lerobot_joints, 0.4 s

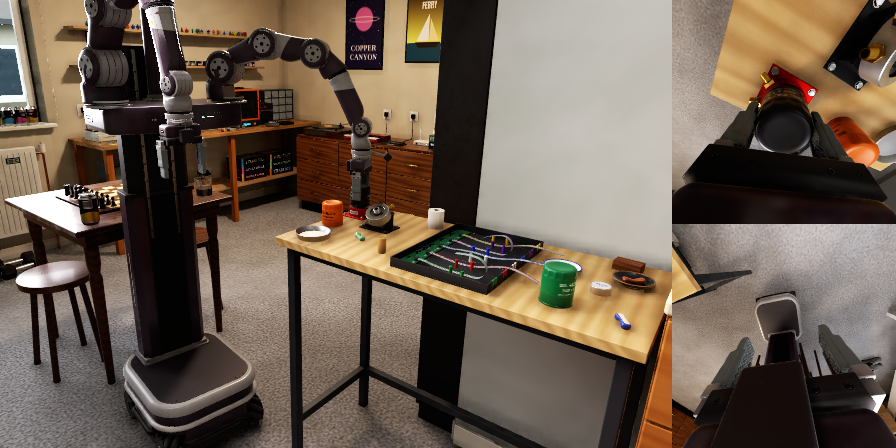R joints -18 19 33 116 0 12 18, 336 -98 217, 0 0 -100, 0 -100 0, 94. L joints 40 63 24 66 1 27 168, 411 485 75, 0 0 -100, 48 -88 0, 69. Torso joints 897. Base. Camera 1581 -633 486, -72 62 -31, 65 76 1
{"right_j1.pos": -18.2, "right_j2.pos": 19.0, "right_j3.pos": 33.4, "right_j4.pos": 115.9, "right_j5.pos": -0.1, "right_j6.pos": 11.6, "right_j7.pos": 18.3, "right_grip.pos": 100, "left_j1.pos": 40.3, "left_j2.pos": 62.8, "left_j3.pos": 24.4, "left_j4.pos": 65.8, "left_j5.pos": 0.6, "left_j6.pos": 26.9, "left_j7.pos": 167.6, "left_grip.pos": 73, "t1.pos": 896.7, "forward.pos": 0.0, "left.pos": 0.0, "turn_left.pos": 0.0}

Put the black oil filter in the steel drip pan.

{"right_j1.pos": -18.1, "right_j2.pos": 19.3, "right_j3.pos": 33.3, "right_j4.pos": 115.6, "right_j5.pos": 0.0, "right_j6.pos": 11.8, "right_j7.pos": 18.2, "right_grip.pos": 100, "left_j1.pos": 40.4, "left_j2.pos": 62.6, "left_j3.pos": 24.2, "left_j4.pos": 65.7, "left_j5.pos": 0.5, "left_j6.pos": 27.5, "left_j7.pos": 167.6, "left_grip.pos": 95, "t1.pos": 896.9, "forward.pos": 0.0, "left.pos": -0.1, "turn_left.pos": 0.0}
